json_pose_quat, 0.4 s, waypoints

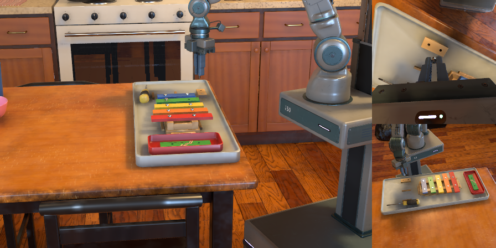R 425 -241 111, 0 0 -100, -21 98 0, 10. Camera 1243 1421 630, -39 -85 -36, -91 42 -1
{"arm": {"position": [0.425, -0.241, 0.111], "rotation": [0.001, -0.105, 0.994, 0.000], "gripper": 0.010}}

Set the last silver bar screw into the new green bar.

{"arm": {"position": [0.460, -0.196, 0.114], "rotation": [0.001, -0.544, 0.839, 0.000], "gripper": 0.000}}
